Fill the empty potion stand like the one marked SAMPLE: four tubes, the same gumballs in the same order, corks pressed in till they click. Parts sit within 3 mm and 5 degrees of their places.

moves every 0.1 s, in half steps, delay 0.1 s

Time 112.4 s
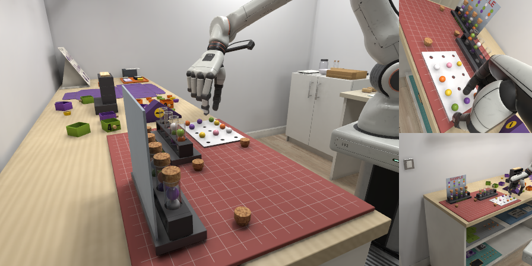C520 R506552457499600497451497413027t521533676i521601678m509561605r486557594l470555585e610448459

hold
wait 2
R501504498t500504500i500496500
R501512498
R502522501t500504500i500496500
R502526501t500504500i500496500
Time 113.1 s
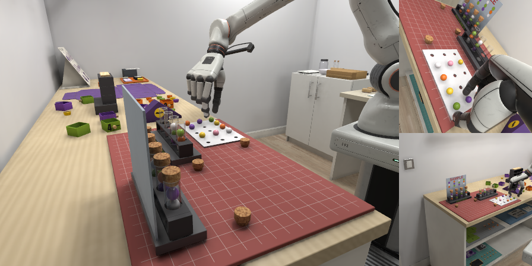C520 R506554457499600498451498413023t521536676i521598678m509561605r486557594l470555585e609449459

R502520501i500496500
R503512499t500503500i500496500
Rt500503500i500496500
Rt500504500i500495500
Ri500495500
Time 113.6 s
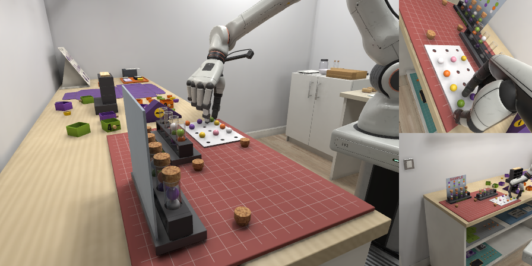C520 R506559457499600498451498413016t521540676i522593678m509561605r486557594l470555585e607450460

Rt500504500i500495500
Rt500504500i500495500
Rt500504500i500495500
Rt500504500i501495500
Rt500504500i501495500
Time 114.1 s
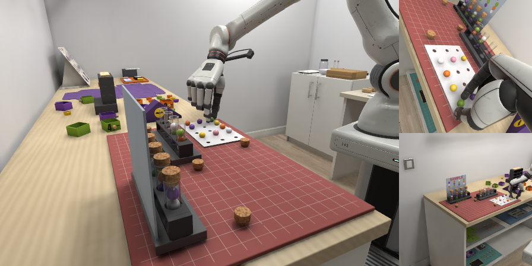C520 R506559457499600498451498413006t521546676i522585678m509562605r486557594l470555585e608450460

Rt500504500i500499500
Rt500502499i500497499
R502498501t501505498i501493497m500500498r500501497l500501498
R502488501t501508497i502489496m500499495r500500496l501500496
R501472498t501509497r500500496l501501496
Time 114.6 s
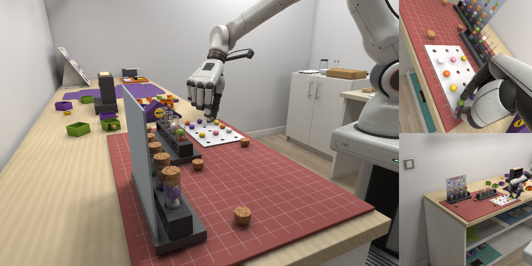C520 R506559457499600498451498413003t522548676i523583678m509562605r486557593l470556584e608450460

R494450487i501492498m500500495r500500496l501501496
R484436472t501510498m500500495r500500496l501501496
R470440450r500501496
R456452429m500500496r500501496l500501497
R449462418i501491497m500500496r500501496l500501497
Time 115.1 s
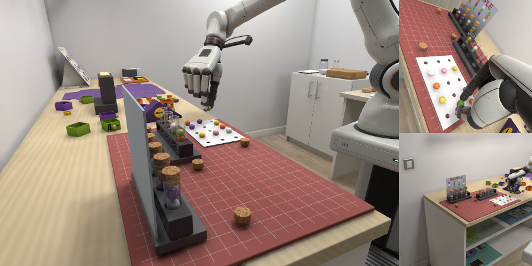C520 R502546451499600498451498413002t522548676i523582678m509561597r486557586l470557577e609449457

R449466418
R449466418m500500496r500501497l500501497
R447466417
R447468417m500501497r499502498l500501498
R448468420
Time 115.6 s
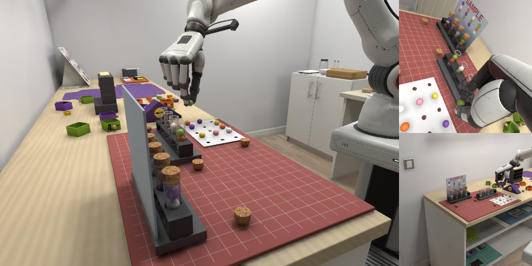C520 R487537429500600499451499413002t522548677i523582678m509562591r486558581l469559573e601453450

R455474431m500502498r499502499
R466486445
R475506460
R485522476
R495526490
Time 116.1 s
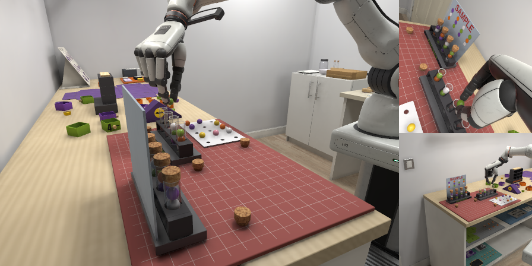C520 R476532411500600499451499413003t522548677i523582678m509564589r485560580l469559572e591460445

R501518498
R502508501
hold
hold
R502500501t500507498i501494498r500501499
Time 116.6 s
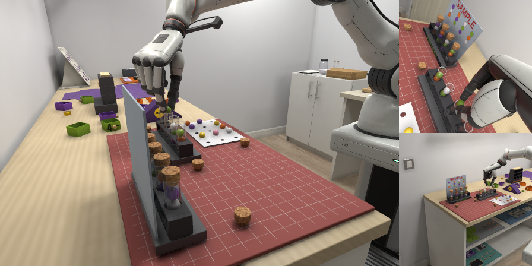C520 R475537410499600498451498413003t522548677i523582678m509564589r485560580l469559572e591461444

R500502500t500502499i500498499r500500499
Rt500499500i500501500r500499500
R502498501t500499500i500501500r500499500
Rt501498500i500502500
R504496501t500498500i499502500r500501500
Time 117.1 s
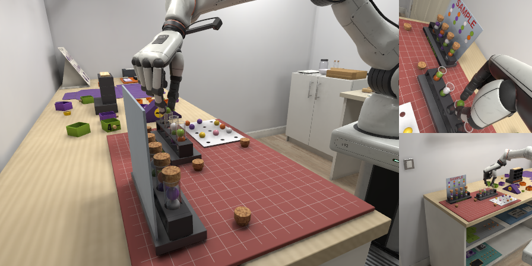C520 R474537410499600498451498413006t521547677i523583678m509564589r486560580l469559572e590461444

R504486501t500495500i499506500m500499502r500500502l500499502
R507472504t500490500i499511500m500500503
R513468519t500488500i499514500m500498510r500498508l500499506
R520476536t500492500m500499506r500498506l501499504
R530496556m499499509l501498508
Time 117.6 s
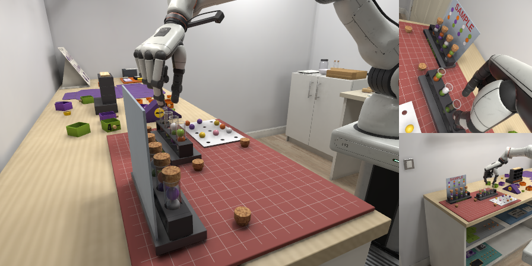C520 R476532413498600498451498413024t521535677i521597678m509562596r486558586l469558577e592460445

R540518572m499500508r500500503
R545532582r500500503l501499505
R545536582r500500503
R537548567r500500503l501500502
R528556549m500500501r500500503
